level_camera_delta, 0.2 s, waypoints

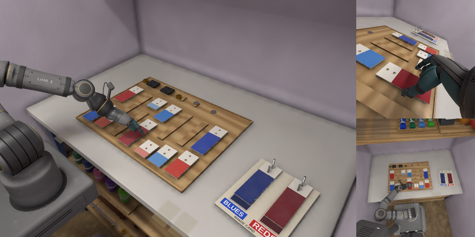R -181 605 725, 30 90 32, 75 -1 -66, 43, tips 12 1 105, 12 77 105, 5 36 62. Base. Camera 651, -2 62 79, 100 4 0

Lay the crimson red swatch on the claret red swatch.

R501501500501500500501t500500500i500500500m500500500 B500501500
